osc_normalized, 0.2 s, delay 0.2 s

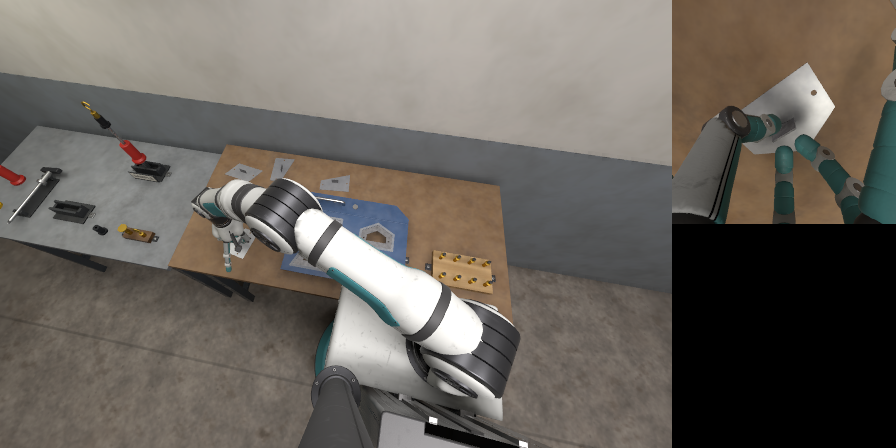R 291 630 33, 0 0 -100, 17 99 0, 21, tips 0 -18 146, 113 -37 129, 11 15 146, -11 15 147, -113 -37 129. Base. Camera 2 205 922, 43 9 -90, 22 -98 0

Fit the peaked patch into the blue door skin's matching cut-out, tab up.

[-0.001, -0.001, -0.015, 0.000, 0.000, 0.000, 0.91, 0.000, 0.015, 0.000, 0.000, 0.000, 0.000, -0.010, -0.014, 0.001, 0.009, -0.012, 0.001, 0.000, 0.000, 0.000, 0.000, 0.000, 0.000]
